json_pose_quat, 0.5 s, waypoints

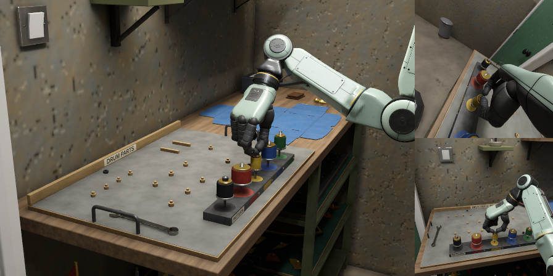R 433 154 96, 0 0 -100, 1 100 0, 0, tips 22 43 129, 25 69 131, 8 54 78, -13 51 69. Base. Camera -164 1154 514, 57 -76 -31, -80 -60 1
{"arm": {"position": [0.433, 0.154, 0.096], "rotation": [0.001, -0.003, -1.000, -0.001], "gripper": 0.000, "thumb": [0.022, 0.043, 0.129], "index": [0.025, 0.069, 0.131], "middle": [0.008, 0.054, 0.078], "ring": [-0.013, 0.051, 0.069]}, "base": [0.000, 0.000, 0.000]}

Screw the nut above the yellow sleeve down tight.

{"arm": {"position": [0.433, 0.152, 0.095], "rotation": [0.002, -0.127, -0.992, -0.002], "thumb": [0.024, 0.055, 0.123], "index": [0.027, 0.057, 0.125], "middle": [0.008, 0.055, 0.076], "ring": [-0.013, 0.051, 0.068]}, "base": [0.000, 0.000, -0.001]}
